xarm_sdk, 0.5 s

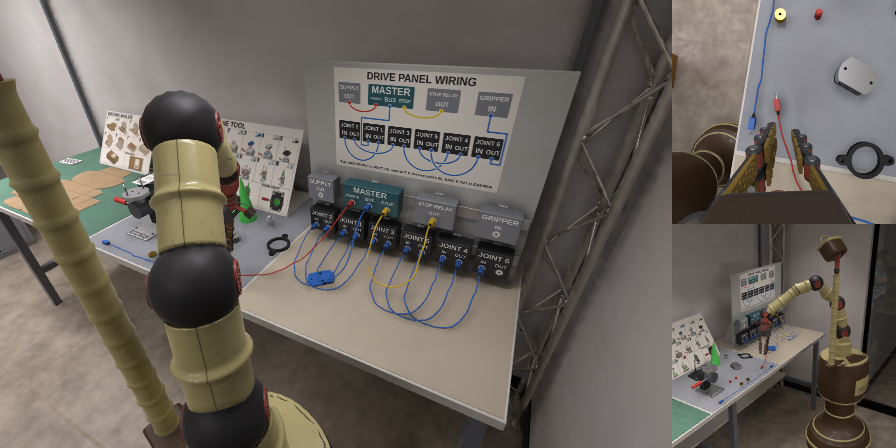R 341 524 104, -8 17 -98, 90 45 0, 24. Base. Camera -60 -323 736, 62 58 -54, 67 -74 -3
arm.set_servo_cartesian([340.8, 523.8, 103.6, 180.0, -10.7, 116.4])
arm.set_gripper_position(153)
base.move(0.0, 0.0, 0.0)

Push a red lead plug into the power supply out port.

arm.set_servo_cartesian([309.4, 555.6, 60.6, 179.8, -11.2, 120.0])
base.move(-0.1, 0.0, 0.0)
